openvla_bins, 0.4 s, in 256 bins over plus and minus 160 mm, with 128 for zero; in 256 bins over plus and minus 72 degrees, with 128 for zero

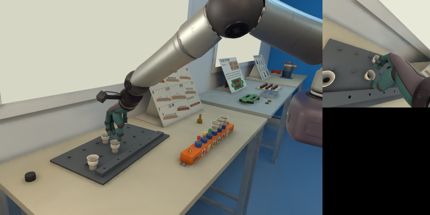R -163 96 829, -6 95 30, -60 -27 75, 42, tips 15 18 124, 24 75 126, 6 75 125, -10 40 66, -22 39 60. Base. Camera 418, 6 -95 -29

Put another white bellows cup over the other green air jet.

127 148 135 128 128 128 112 128 128 128 128 128 128 128 128 128 128 128 128 128 128 128 128 128 128
